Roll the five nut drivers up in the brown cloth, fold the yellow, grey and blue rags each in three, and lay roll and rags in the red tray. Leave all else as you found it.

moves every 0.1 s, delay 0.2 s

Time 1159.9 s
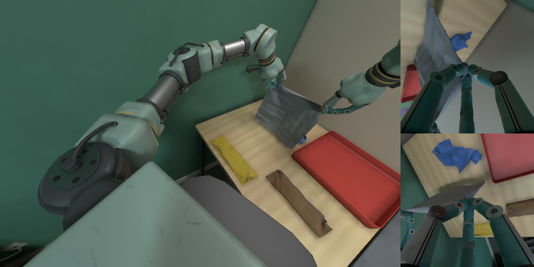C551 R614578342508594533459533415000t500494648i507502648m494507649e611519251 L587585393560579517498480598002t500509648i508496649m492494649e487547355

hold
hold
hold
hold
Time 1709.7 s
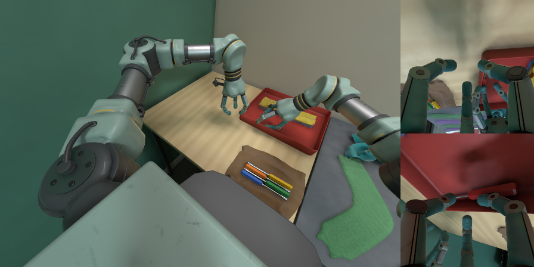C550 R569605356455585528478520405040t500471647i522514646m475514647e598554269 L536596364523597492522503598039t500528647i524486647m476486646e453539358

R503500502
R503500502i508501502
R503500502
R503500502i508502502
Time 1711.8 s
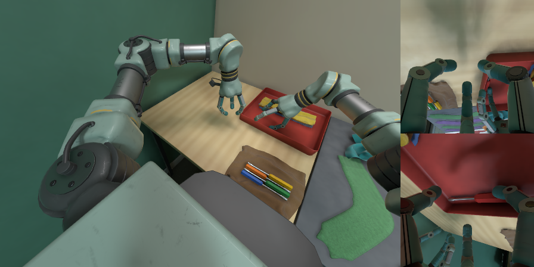C550 R571604360455585528478520405089t500447647i545526647m455526647e593553272 L532596363521597492520504598039t500528647i524486647m476486646e449539357

R496495499 L489498495501499501500
R496496499 L489498495501499501500
R495496499500500499500 L489498495501498502500
R496497499 L488499495500498502500
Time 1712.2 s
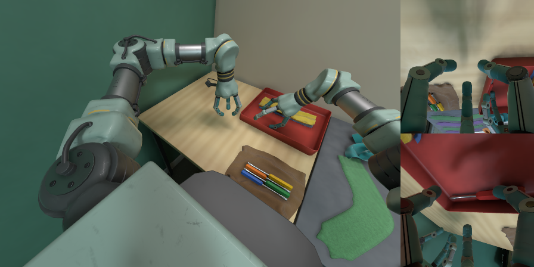C550 R570603360456585528478520405089t500447647i546526647m454527647e593551272 L527596362520598492518504598039t500528647i524486647m476486646e446539357

R495497500 L488499495500498502500
R495497500500500499500 L488499495
R494497500 L489498495500498501500
R494497500499500499500 L489498495
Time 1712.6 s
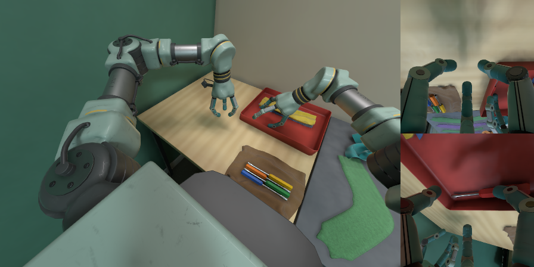C550 R569602361457586528478520405089t500447647i546526647m454527647e592551273 L523596361518598493516504599039t500528647i524486647m476486646e442539356

R494497500499500499500 L489498495500498502500
R495497500 L488499495
R495497500500500499500 L489499495500498502500
R495497500500500499500 L489498496
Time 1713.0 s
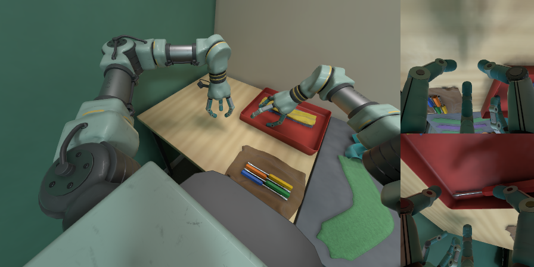C550 R567601362458586527478519404089t500447647i546526647m454527647e590550275 L519596360517598494514504599039t500528647i524486647m476486646e439539356

R494497500 L489498495501498502500
R494497500500500499500 L488498495
R494497500500501498500 L489499495
R494497500 L489499495500499501500
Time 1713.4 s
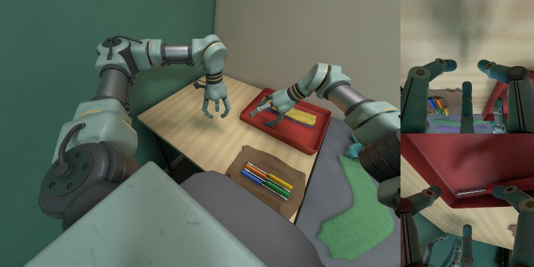C550 R565601362459587527479519404089t500447647i546526647m454527647e588549276 L515596359515599494512504599039t500528647i524486647m476486646e436538355

R492497501500500498500 L491499496500498501500
R490498502500500498500 L494498496
R489498502499500498500 L497498498500499501500
R490499502499500498500
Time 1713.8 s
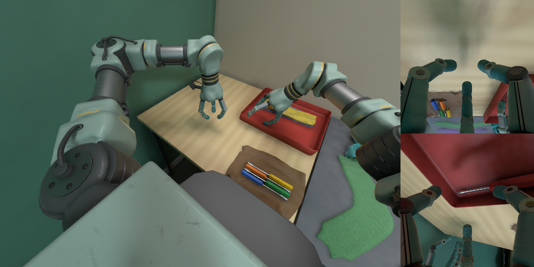C550 R563601363460588527478519404089t500447647i546526647m454527647e587548276 L511596357514599495510504599039t500528647i524486647m476486646e433538354

R490499502499500498500
R490499502500500498500
R490499502
R490499501500500498500
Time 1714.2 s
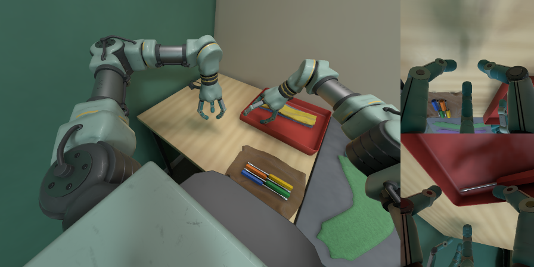C550 R559601365463589525479519404089t500447647i546526647m454527647e582548279 L510596357513599495509504600039t500528647i524486647m476486646e432538354

R490499501
R492498501499500498500
R493498500
hold
